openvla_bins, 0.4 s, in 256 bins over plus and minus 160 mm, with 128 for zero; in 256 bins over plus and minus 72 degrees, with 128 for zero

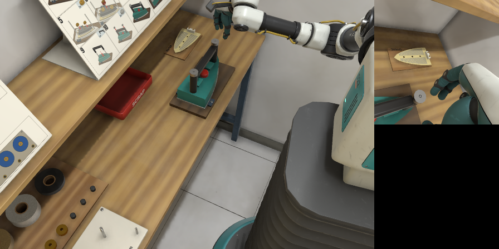R 122 -324 1251, -1 62 79, -31 -75 59, 40, tips 15 21 124, 23 74 125, 6 76 125, -10 40 66, -21 39 59. Base. Camera 1035, 1 -61 -79

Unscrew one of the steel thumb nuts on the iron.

125 112 134 128 133 134 117 127 123 129 129 131 129 128 129 129 128 128 129 128 128 128 128 128 128
